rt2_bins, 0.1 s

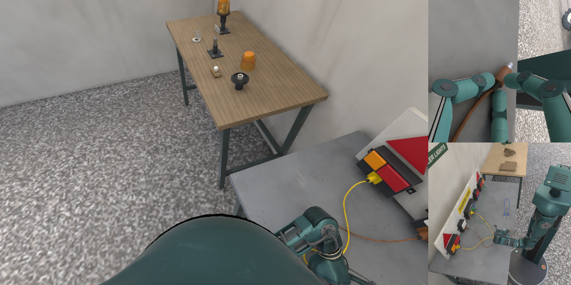R 56 -280 19, -82 20 -54, -6 91 42, 14, tips 0 -16 152, 13 8 152, -13 8 152. Base. Camera 103 4 700, 58 3 -81, 5 -100 0

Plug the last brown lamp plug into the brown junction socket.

0 127 128 128 128 128 128 245 128 129 128 127 128 128 129 128 128 128 128 128
